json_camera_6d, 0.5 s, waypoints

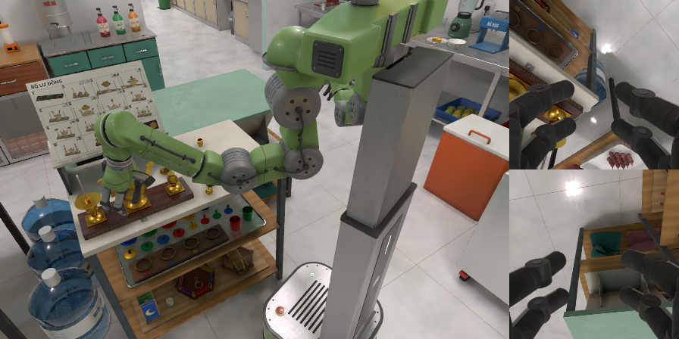R 305 -332 1551, -7 63 77, -92 27 -30, 45, tips 18 -31 147, 18 31 147, -18 30 147, -18 -31 147. L -361 93 929, -20 73 65, -29 59 -75, 33, tips 18 24 146, 18 -25 147, -18 -24 147, -18 24 147. Base. Camera 901, -3 -79 -61
{"right": {"position": [0.305, -0.332, 1.551], "rotation": [0.394, 0.727, -0.562, -0.916, 0.265, -0.300], "gripper": 0.045, "thumb": [0.018, -0.031, 0.147], "index": [0.018, 0.031, 0.147], "middle": [-0.018, 0.030, 0.147], "ring": [-0.018, -0.031, 0.147]}, "left": {"position": [-0.361, 0.093, 0.929], "rotation": [0.936, 0.341, -0.087, -0.286, 0.593, -0.753], "gripper": 0.033, "thumb": [0.018, 0.024, 0.146], "index": [0.018, -0.025, 0.147], "middle": [-0.018, -0.024, 0.147], "ring": [-0.018, 0.024, 0.147]}, "base": [0.000, 0.000, 0.000]}

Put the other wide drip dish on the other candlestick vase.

{"right": {"position": [0.305, -0.332, 1.553], "rotation": [0.400, 0.727, -0.557, -0.913, 0.268, -0.306], "gripper": 0.046, "thumb": [0.018, -0.031, 0.146], "index": [0.018, 0.031, 0.147], "middle": [-0.018, 0.031, 0.147], "ring": [-0.018, -0.032, 0.147]}, "left": {"position": [-0.360, 0.092, 0.929], "rotation": [0.936, 0.341, -0.088, -0.286, 0.590, -0.755], "gripper": 0.033, "thumb": [0.018, 0.025, 0.146], "index": [0.018, -0.024, 0.147], "middle": [-0.018, -0.024, 0.147], "ring": [-0.018, 0.024, 0.147]}, "base": [-0.004, 0.003, 0.041]}
